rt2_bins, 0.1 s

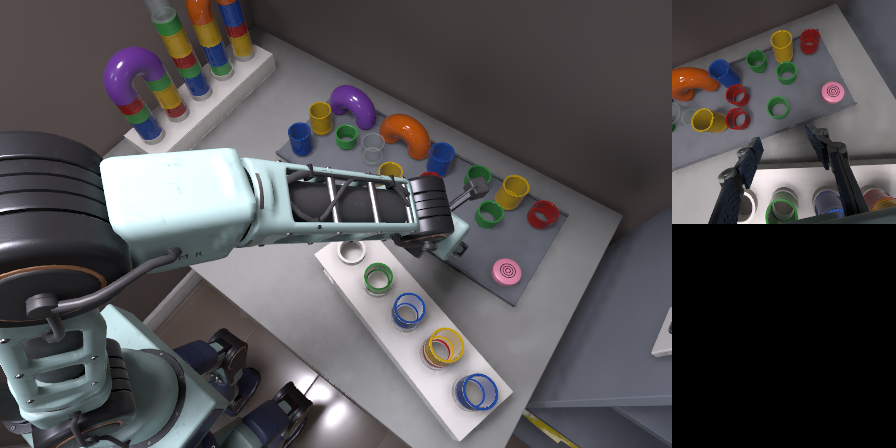R 547 -239 164, 40 -4 -92, -11 -99 0, 70. Base. Camera 223 -290 827, 32 29 -90, 60 -80 -5

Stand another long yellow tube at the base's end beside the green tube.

0 135 146 126 128 127 134 126 128 128 128
